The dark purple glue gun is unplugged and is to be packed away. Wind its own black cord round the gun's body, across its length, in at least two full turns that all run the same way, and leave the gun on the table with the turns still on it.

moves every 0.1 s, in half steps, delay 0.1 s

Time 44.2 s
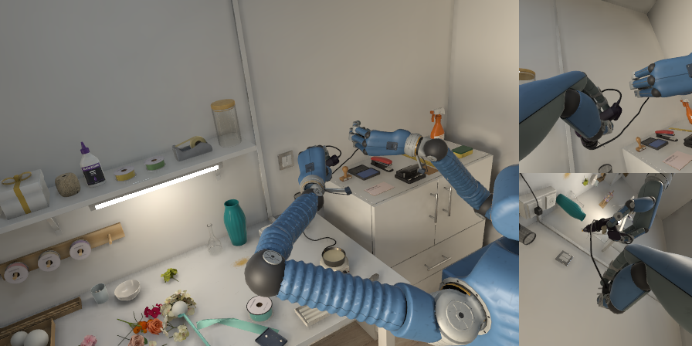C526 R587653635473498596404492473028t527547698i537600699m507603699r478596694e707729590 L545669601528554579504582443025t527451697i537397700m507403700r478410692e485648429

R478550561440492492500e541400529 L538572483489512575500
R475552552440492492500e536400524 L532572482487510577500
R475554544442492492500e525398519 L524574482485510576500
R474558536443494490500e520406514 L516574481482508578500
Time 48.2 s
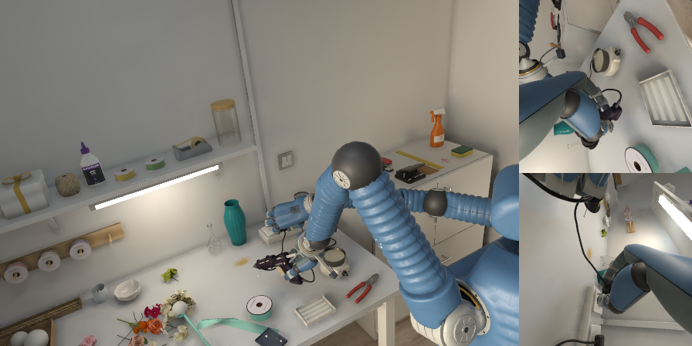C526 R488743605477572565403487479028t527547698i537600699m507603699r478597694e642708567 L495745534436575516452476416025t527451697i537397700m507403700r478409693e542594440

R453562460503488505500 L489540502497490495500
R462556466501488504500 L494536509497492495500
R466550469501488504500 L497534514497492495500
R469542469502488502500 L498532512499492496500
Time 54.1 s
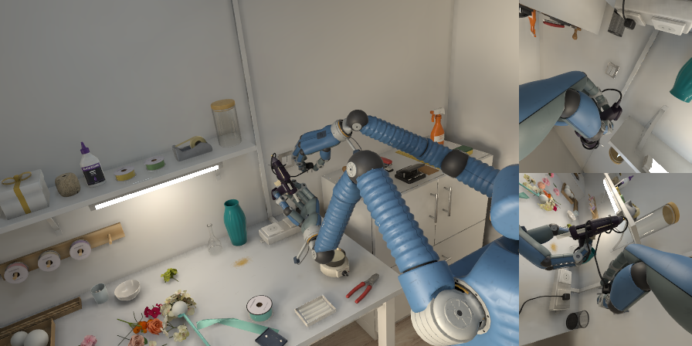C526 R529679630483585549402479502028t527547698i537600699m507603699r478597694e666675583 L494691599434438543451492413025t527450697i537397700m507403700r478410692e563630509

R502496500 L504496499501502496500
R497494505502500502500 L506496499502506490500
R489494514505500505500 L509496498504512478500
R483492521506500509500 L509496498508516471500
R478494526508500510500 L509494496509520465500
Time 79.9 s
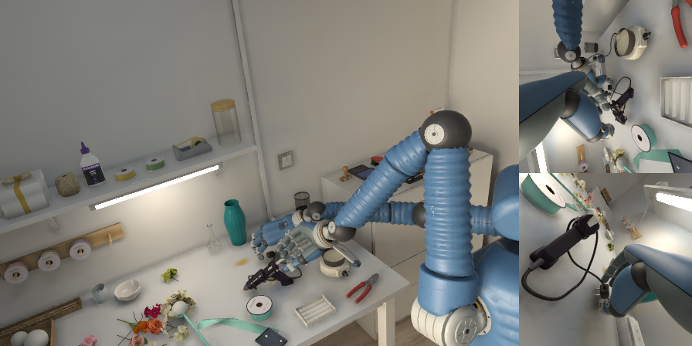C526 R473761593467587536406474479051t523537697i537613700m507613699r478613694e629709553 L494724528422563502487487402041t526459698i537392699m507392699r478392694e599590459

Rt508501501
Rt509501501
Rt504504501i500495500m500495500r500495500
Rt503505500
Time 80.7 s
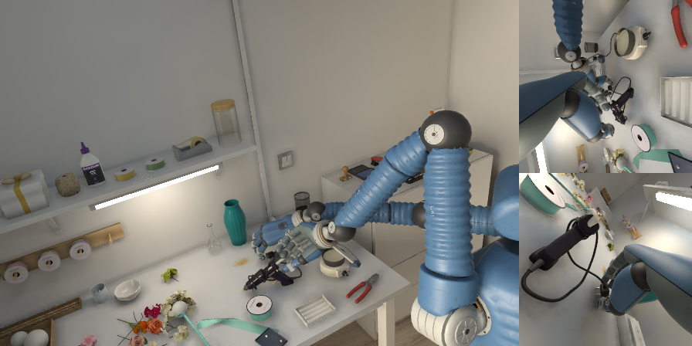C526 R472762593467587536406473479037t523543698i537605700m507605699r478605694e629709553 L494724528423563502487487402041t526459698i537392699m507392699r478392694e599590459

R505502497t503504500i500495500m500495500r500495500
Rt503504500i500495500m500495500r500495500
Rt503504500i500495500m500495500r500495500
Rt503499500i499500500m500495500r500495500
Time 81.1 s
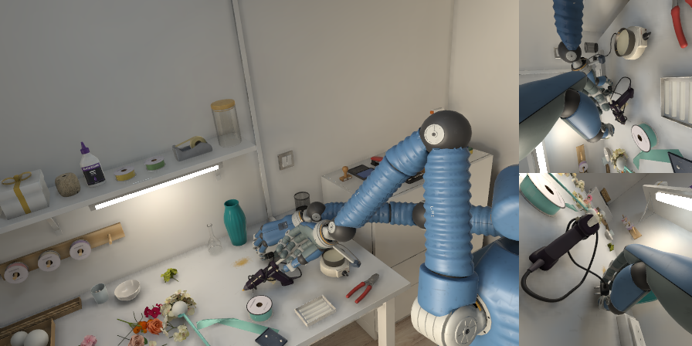C526 R472762593467587536406473479030t524545698i537601700m507599700r478599694e629709553 L494724528423563502487487402041t526459698i537392699m507392699r478392694e599590459

Rm500495500r500495500
Ri500501499m500495500r500495500
Rm500494500r500495500
Rm500494500r500495500
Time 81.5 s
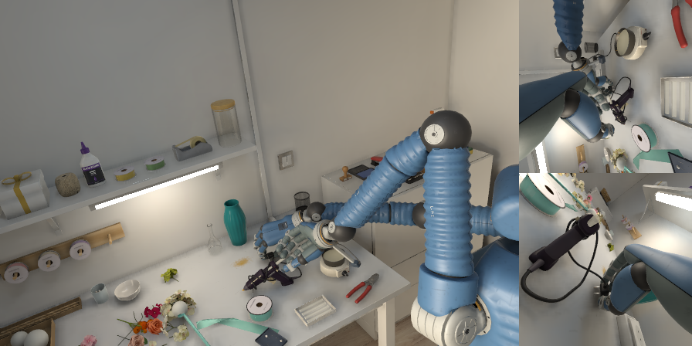C526 R472762593467587536406473479028t524544697i537602700m507595700r478594694e629709553 L494724528423563502487487402041t526459698i537392699m507392699r478392694e599590459

Rm500494499r500495500
Ri500501500m500494499r500495500
Rm500494499r500495500
Rt503501500m500501500r500502500
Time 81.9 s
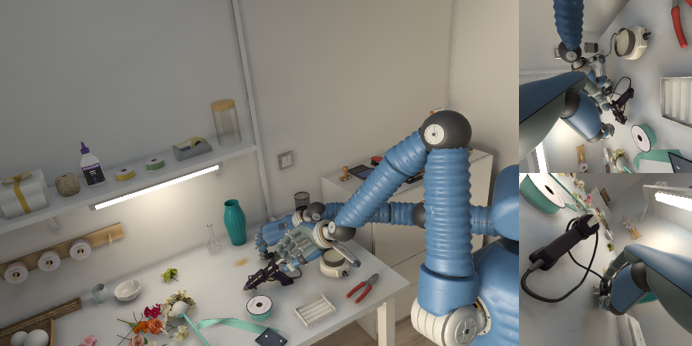C526 R472762593467587536406473479025t524544697i537602699m507588699r478588694e629710553 L494724528423563502487487402041t526459698i537392699m507392699r478392694e599590459

Rt504515497i499493498m500498498
Rt505529493i499484496m501494497
Rt506538488i499478493m501490495r500501500
Rt505534489i499477493m501492497
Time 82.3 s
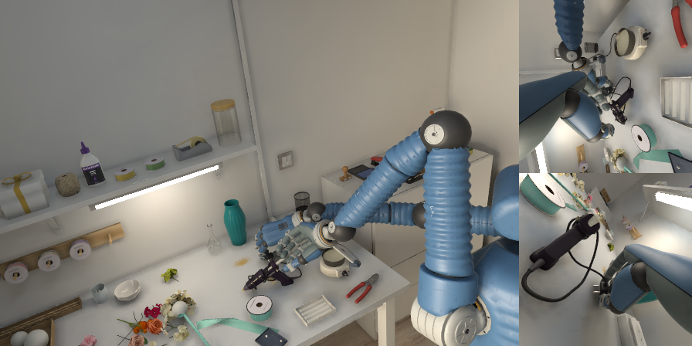C526 R472762593467587536406473479017t525551697i537604700m508583697r478590694e629710553 L494724528423563502487487402041t526459698i537392699m507392699r478392694e599590459

Rt505533488i499473491m500493497r500498500
Rm500494498
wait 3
R506496499504500501500
R504496501509502504500
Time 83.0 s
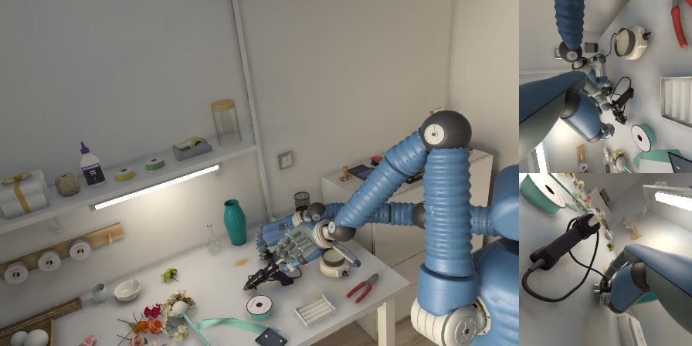C526 R472762593467587535406473479015t525552697i537604700m507581697r478588694e629710553 L494724528423563502487487402041t526459698i537392699m507392699r478392694e599590459

R504494503519502508500
R503494505524504511500t504529490i499474492m500497499
R502496502530504512500t504533489i499472491
R502496502532504513500e517538507
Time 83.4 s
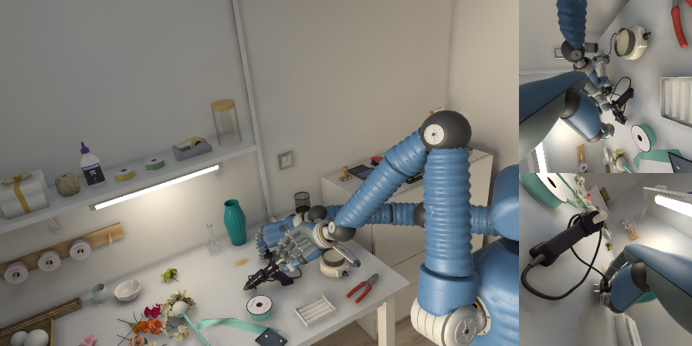C526 R472762595464582545407471478015t525552697i537604700m507581697r478588694e633712558 L494724528423563502487487402041t526459698i537392699m507392699r478392694e599590459

R498498498534502513500e510564492
R500498500534502511500m501496498e505590475
R500500502534504511500
R501500504533504511500
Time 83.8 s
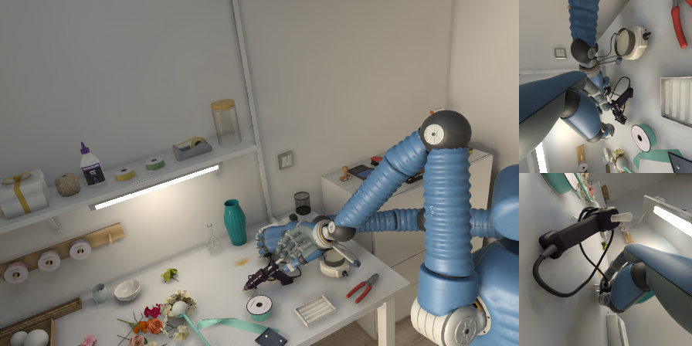C526 R471761596460569560409469474015t525552697i537604700m507581697r478588694e636725556 L494724528423563502487487402041t526459698i537392699m507392699r478392694e599590459

R501502504529504510500
R501504504525504509500
R502504502517504506500e490548459
R502504500
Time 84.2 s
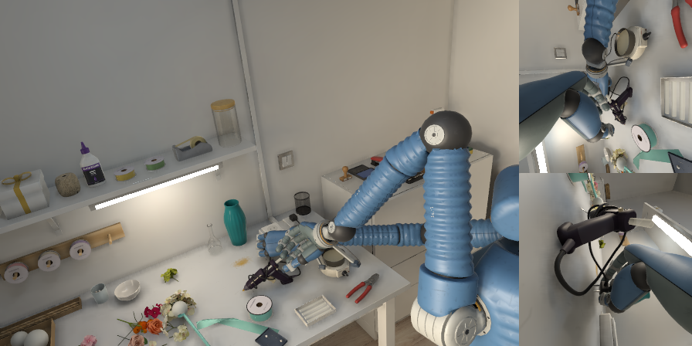C526 R470761597457557571410468471015t525552697i537604700m507582697r478588694e636736551 L494724528423563502487487402041t526459698i537392699m507392699r478392694e599590459

R502504500506502501500e489518473
Re491508482
hold
hold
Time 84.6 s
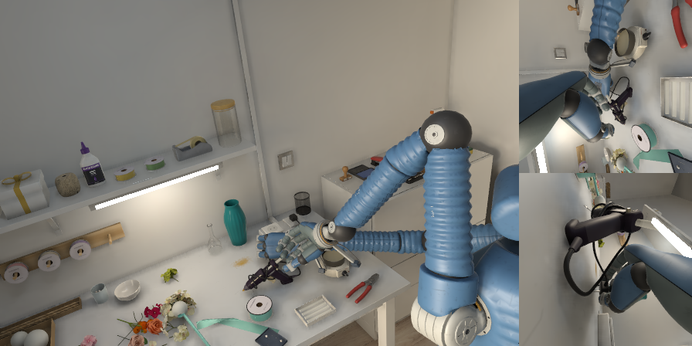C526 R470761597457554573410468471015t525552697i537604700m507582697r478588694e636739549 L494724528423563502487487402041t526459698i537392699m507392699r478392694e599590459

R504506503
R504508503e491506484
Rm500497498
hold
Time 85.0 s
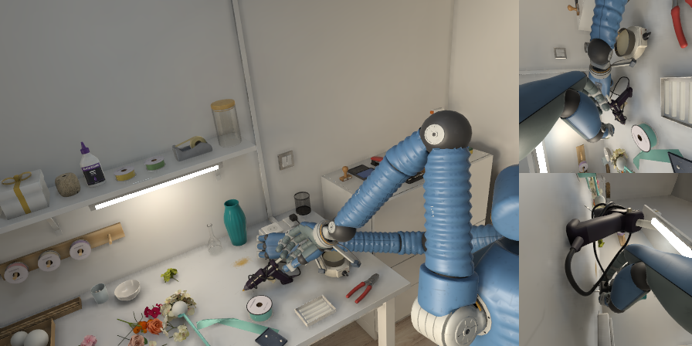C526 R470761597457553573410468471015t524552697i537604700m507582697r478588694e636740548 L494724528422563502487487402041t526459698i537392699m507392699r478392694e599590459

R504508501
hold
hold
Rt502516495i500485496m500498499
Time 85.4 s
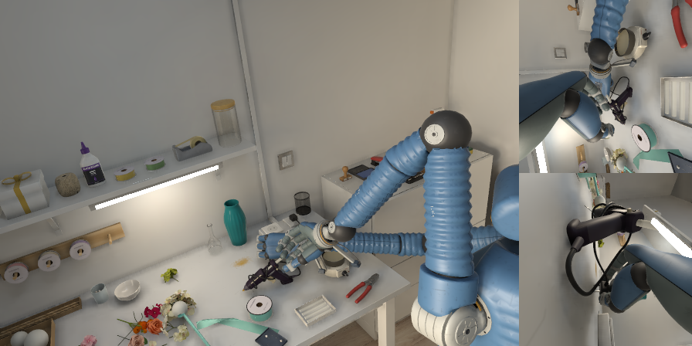C526 R470761597457553573410468471015t524553697i537604700m507582697r478588694e636740547 L494724528422563502487487402041t526459698i537392699m507392699r478392694e599590459

Rt500499500i500499500m500499500
Rt500498500i500501500m500502500r500502500
Rt500497500i500503500m500503500r500503500
Rt500497500i500503500m500505500r500505500
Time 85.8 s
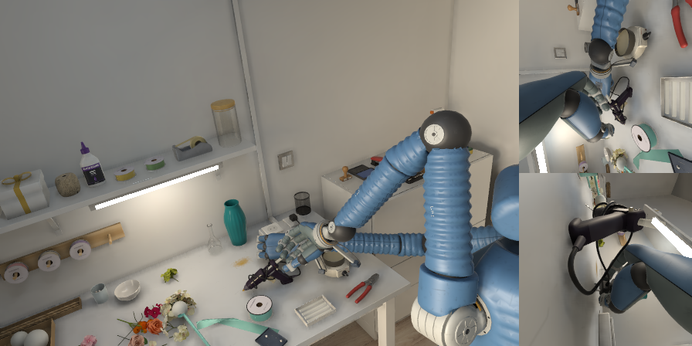C526 R470762598458554573410468471019t524550697i537607701m507583697r478590694e636740547 L493724528423563502487487402041t526459698i537392699m507392699r478392694e599590459

Rt501493500i500507499m500511500r500512500
Rt502486501i500513499m500519500r500521500
Rt502489501i500508499m500518501
Ri500502500m500519502r500512500
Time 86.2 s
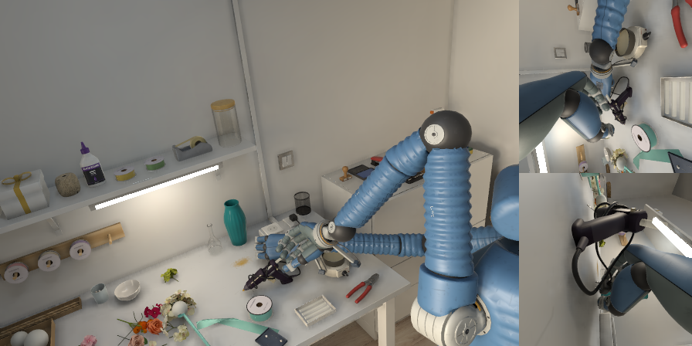C526 R470762597458554573410468471041t525540697i537616700m507598697r478606694e636740547 L494724528423563502487487402041t526459698i537392699m507392699r478392694e599590459

Ri500495500
Rr500502500
Rt501500500i500497500
hold
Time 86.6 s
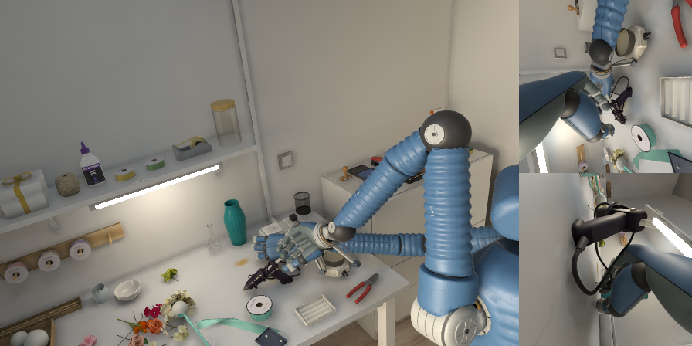C526 R470762598458554573410469471050t526537698i537613700m507613699r478614694e636740547 L494724528422563502487487402041t526459698i537392699m507392699r478392694e599590459

hold
R502496498496500499500t502500500
R502494498490500498500
R502492498480502498500t502500501
R502490498472504496500
R502488498464504497500
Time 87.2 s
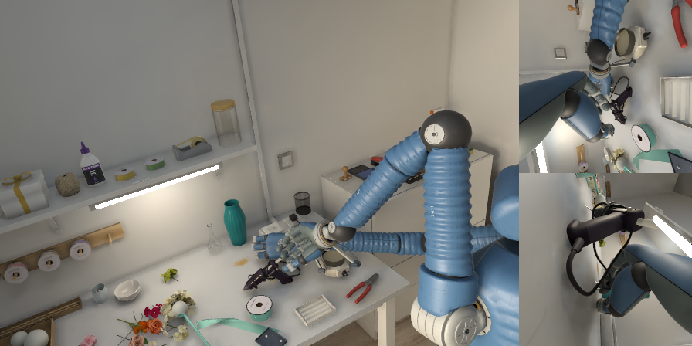C526 R470762597459557571409468472050t525537698i537613700m507613699r478614694e635739548 L494724528422563502487487402041t526459698i537392699m507392699r478392694e599590459

R502488498464504497500
R504492499470504496500t504498500
R504494499478504498500
Rt505497500
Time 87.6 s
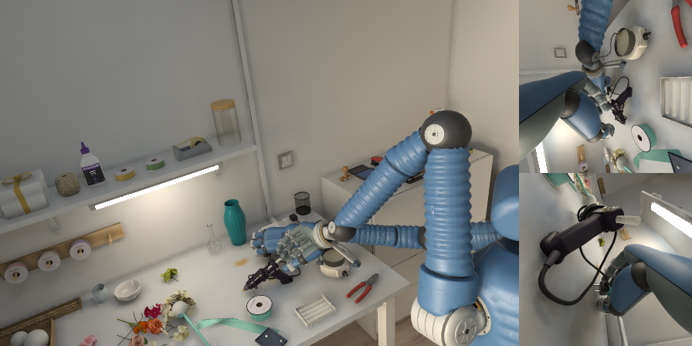C526 R470761597462572558408466482049t524539698i537613700m507613699r478614694e632731548 L494724528422563502487487402041t526459698i537392699m507392699r478392694e599590459

R505498497494502501500
Rt505497501
hold
Rt505496501
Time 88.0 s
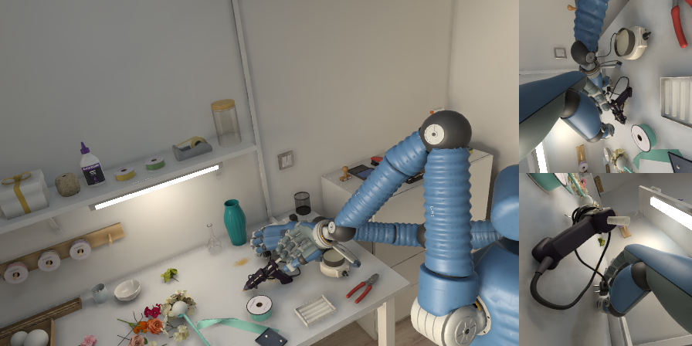C526 R471761596463574556407466484049t525538698i537613700m507613699r478614694e632730548 L494724528422563502487487402041t526459698i537392699m507392699r478392694e599590459

Rt506496501
Rt502507500i500492500m500492500r500491500
Rt501511500i500488500m500489500r500488500
Rt501512500i500488500m500489500r500488500
Rt501502500i500498500m501500500r500495500
R502496498t502511497i500494498m500499499r500498500
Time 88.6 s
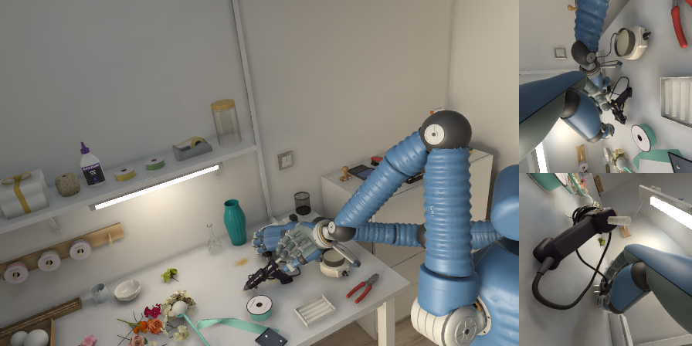C526 R471762596463574556407466484030t525547698i537603700m507602699r478602694e632731548 L494724528423563502487487402041t526459698i537392699m507392699r478392694e599590459

Rt503524492i500487495m500496498
Rt504535487i499480493m500491496
Rt503526492i499482495m501494498
Rt503518495i499482495r500498500
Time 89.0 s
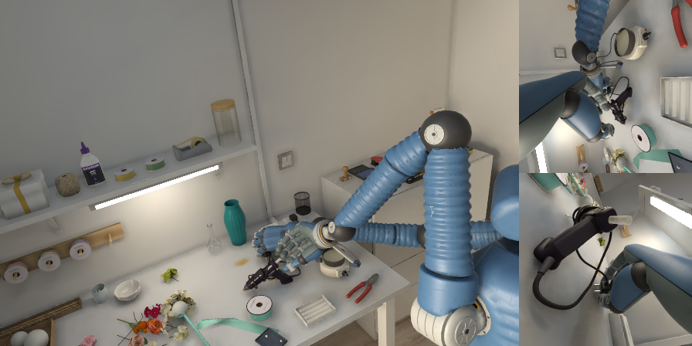C526 R471762596463574556407466484023t525553696i537606700m507597696r478601694e632731548 L494724528423563502487487402041t526459698i537392699m507392699r478392694e599590459

Rt503510498i500484496m500502502
Rt503508499i500485497m500503502
Rt503509498
Rt503513497i499486497m500499500r500498500
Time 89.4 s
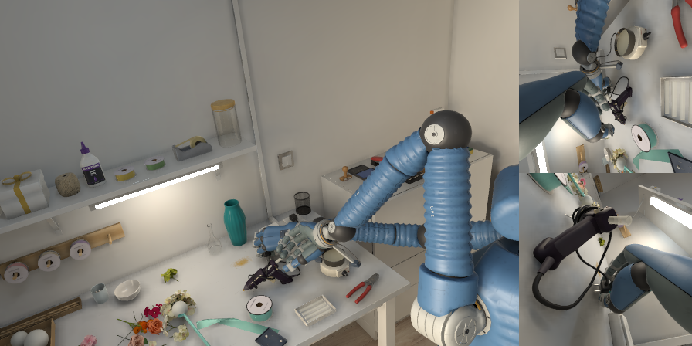C526 R471762596463574556407466484026t526550697i537604700m508598698r478599694e632731548 L494724528423563502487487402041t526459698i537392699m507392699r478392694e599590459

hold
hold
R503494496504500503500
R503494496509500504500
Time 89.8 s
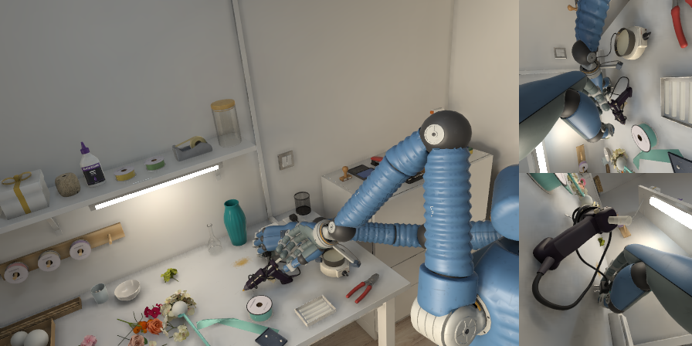C526 R471762596463574556407466484025t526550697i537604700m508597698r478597694e632731548 L494724528423563502487487402041t526459698i537392699m507392699r478392694e599590459

R503494495517500507500
R503494495525500509500
R504496493531500510500t503518496i500484496m500499500r500499500
R504500493531500510500t503521494i499482495m500498499
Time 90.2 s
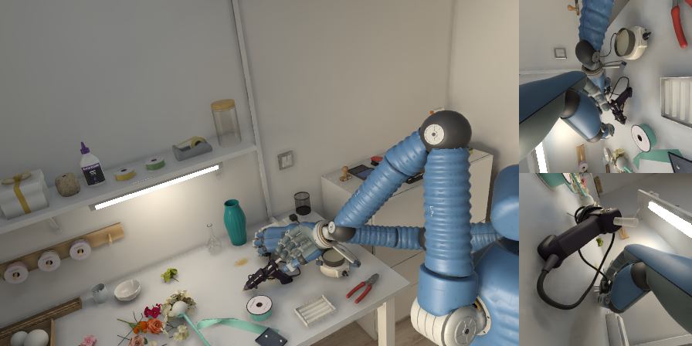C526 R470761596460567563409464481025t526550697i537604700m508597698r478597694e634737548 L494724528423563502487487402041t526459698i537392699m507392699r478392694e599590459

R504500493525500509500t503524493i499480494m500497499
R503500496517500506500t503525492i499479493m500497499
Rt504527491i499477493m500497499r500499500
R502496498t504526492
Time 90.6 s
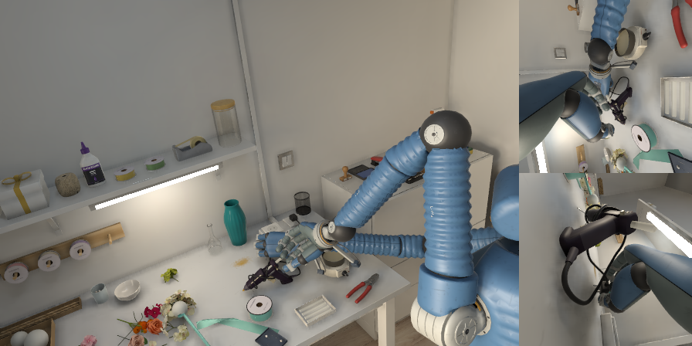C526 R470761596457556571411462476023t525551697i537604700m508594697r478596694e636742546 L494724528423563502487487402041t526459698i537392699m507392699r478392694e599590459

Rt504520494i499480494m500500501
Rt503514497i500484496m500503502
Rt503508498i500488497m500504502
Rt503507499
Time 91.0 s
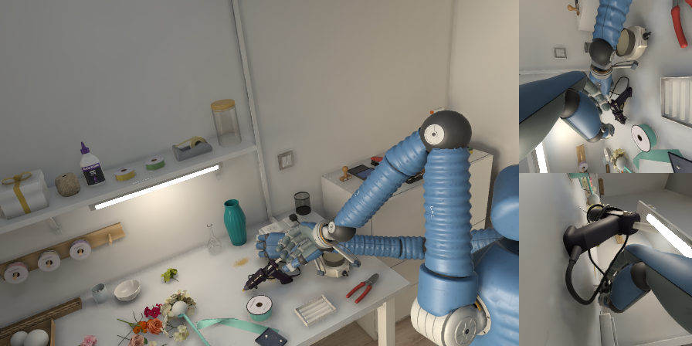C526 R470761596457555572411463475023t525550697i537604700m508594698r478595694e636743545 L494724528423563502487487402041t526459698i537392699m507392699r478392694e599590459

hold
Rt502508498i499489497m500501500
R502496500i499491498
Rm500501500
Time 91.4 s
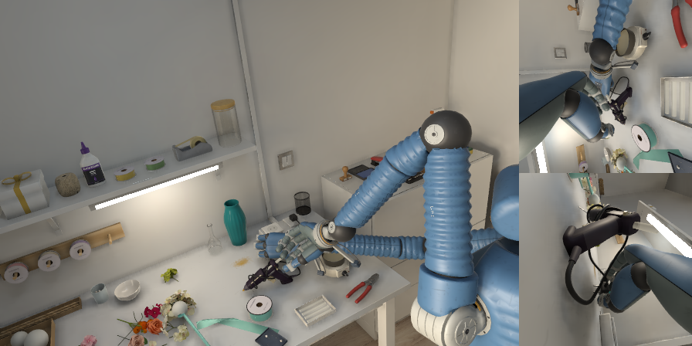C526 R470761596457555572411463475026t527548698i537603700m508597698r478595694e636743545 L494724528423563502487487402041t526459698i537392699m507392699r478392694e599590459

hold
hold
Rt501507498i500492498
Rt500503499i500497499
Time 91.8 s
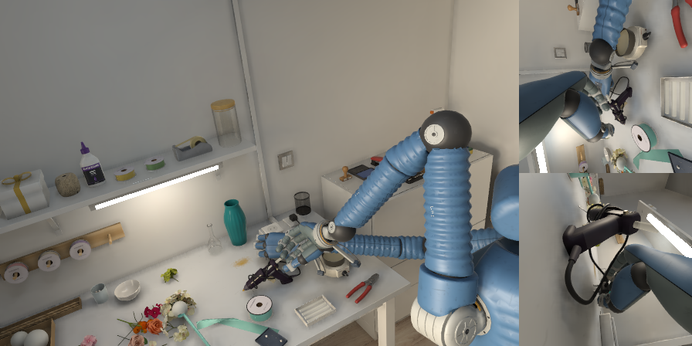C526 R470761596457555572410463475026t527548698i537603700m508598698r478595694e635743545 L494724528423563502487487402041t526459698i537392699m507392699r478392694e599590459

Rt500499500i500501500r500501500
Rt500498500i500503500m500502500r500503500
Rt500497500i500504500m500504500r500504500
Rt500496500i500504500m500505500r500505500
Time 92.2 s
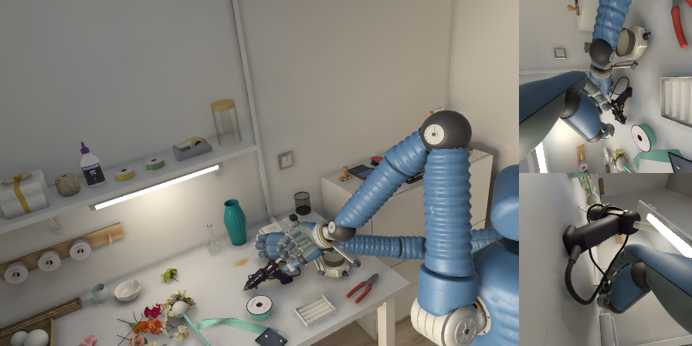C526 R470761596457555572411463475030t526546698i537605700m508599698r478597694e635743545 L494724528423563502487487402041t526459698i537392699m507392699r478392694e599590459

Rt500492500i500507500m500510501r500514500
Rt500494500i500504499m500509501
hold
Rm500503500
